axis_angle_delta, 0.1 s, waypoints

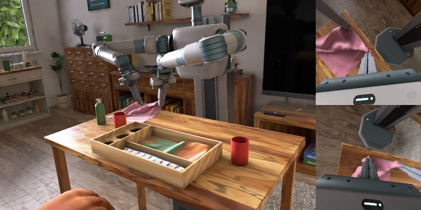R 353 -266 48, -20 25 -95, -9 96 27, 2. L 351 -102 57, -18 -32 -93, -88 48 0, 2. Base. Camera 1425 802 460, -73 -63 -28, -64 77 -6

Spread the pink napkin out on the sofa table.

right position: -2.4 0.1 -2.0; rotation: 0.99 -0.11 -0.06 0.6; gripper: 0.4
left position: -2.4 0.1 -2.2; rotation: -0.25 0.97 0.03 1.3; gripper: 0.0
base: 0.0 0.0 0.0
